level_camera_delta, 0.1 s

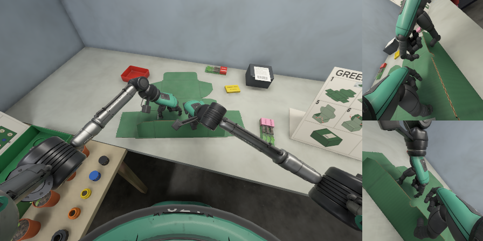R 33 508 368, -4 99 13, -33 -14 94, 26, tips 16 19 106, 16 76 108, 6 44 75, -10 40 67, -21 39 60. L -51 553 424, 0 100 1, -98 0 -18, 47, tips 13 -5 124, 14 -90 125, 6 -44 73, -10 -40 65, -22 -39 58. Base. Head 1 51. Camera 569, 0 81 58, 100 0 0

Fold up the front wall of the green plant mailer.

R513521531504501501499t498501499i500500500l501500499 L497514497498500500501t502501500i502500500m500500499r500500500l500500500 B500500500
